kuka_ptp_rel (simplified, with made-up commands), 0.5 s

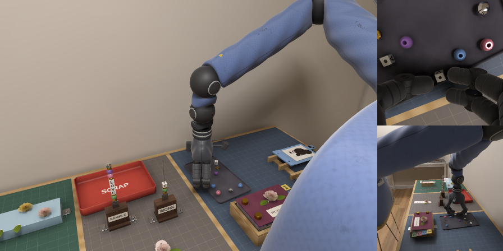R joints 115 24 -120 123 -62 8 37, 608 -58 13, 0 0 -100, -85 52 0, 16, tips 0 -20 159, 15 19 160, -15 18 160. Torso joints 599. Camera -28 330 609, 78 -42 -46, -48 -88 -1

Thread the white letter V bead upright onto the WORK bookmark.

PTP_REL {A1 -0.21, A2 -0.03, A3 -0.07, A4 -0.06, A5 0.04, A6 -0.22, A7 -0.04}
GRIP(6.8)
SET_thumb({thumb_x 0.0, thumb_y 5.5, thumb_z 0.0})
SET_index({index_x 0.0, index_y -5.4, index_z 0.1})
SET_middle({middle_x 0.0, middle_y -4.2, middle_z 0.1})
